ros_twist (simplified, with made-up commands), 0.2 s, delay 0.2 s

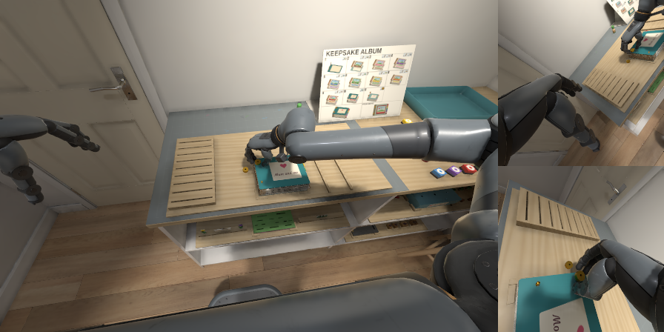R 527 -101 73, 0 -1 -100, 63 77 -1, 26, tips 14 27 123, 26 69 125, 6 69 124, -13 40 66. L 372 292 308, 0 1 -100, -94 34 0, 96, tips 17 13 122, 29 -106 123, 6 -107 125, -18 -107 121. Base. Head -8 52. Camera 123 -12 574, 61 -8 -79, -14 -99 0

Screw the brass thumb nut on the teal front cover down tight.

right_twist: {linear: {x: -0.002, y: -0.001, z: 0.005}, angular: {x: -0.01, y: 0.02, z: 1.31}}
right_gripper: {position: 0.030}
right_thumb: {thumb_x: 0.006, thumb_y: -0.003, thumb_z: 0.003}
right_index: {index_x: 0.000, index_y: 0.000, index_z: 0.000}
right_middle: {middle_x: 0.000, middle_y: 0.000, middle_z: 0.000}
right_ring: {ring_x: 0.000, ring_y: 0.000, ring_z: 0.000}
left_twist: {linear: {x: 0.000, y: 0.000, z: 0.000}, angular: {x: 0.00, y: 0.00, z: 0.00}}
left_gripper: {position: 0.096}
left_thumb: {thumb_x: 0.000, thumb_y: 0.000, thumb_z: 0.000}
left_index: {index_x: 0.000, index_y: 0.000, index_z: 0.000}
left_middle: {middle_x: 0.000, middle_y: 0.000, middle_z: 0.000}
left_ring: {ring_x: 0.000, ring_y: 0.000, ring_z: 0.000}
cmd_vel: {linear: {x: 0.000, y: 0.000}, angular: {z: 0.00}}
head: {pan: 0.00, tilt: 0.00}
